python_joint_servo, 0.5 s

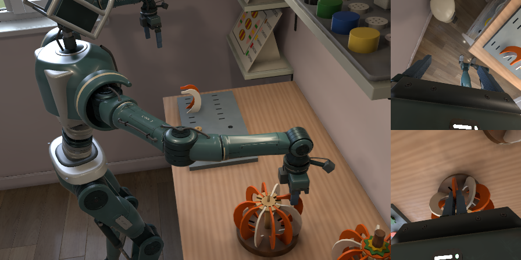R joints 89 78 -94 56 -87 86 5, 401 -662 994, 0 0 -100, -46 -89 0, 5. L joints 107 64 -97 99 -81 98 -145, 453 344 1106, 0 0 -100, 0 -100 0, 110. Torso joints 452. Base. Camera -226 -1319 1902, 37 72 -59, 86 -50 -7
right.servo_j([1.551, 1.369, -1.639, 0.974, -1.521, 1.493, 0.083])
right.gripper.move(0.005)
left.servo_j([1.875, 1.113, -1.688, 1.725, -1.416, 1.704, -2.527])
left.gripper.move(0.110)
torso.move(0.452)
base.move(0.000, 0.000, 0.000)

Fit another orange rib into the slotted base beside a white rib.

right.servo_j([1.518, 1.365, -1.646, 0.969, -1.504, 1.458, 0.081])
right.gripper.move(0.000)
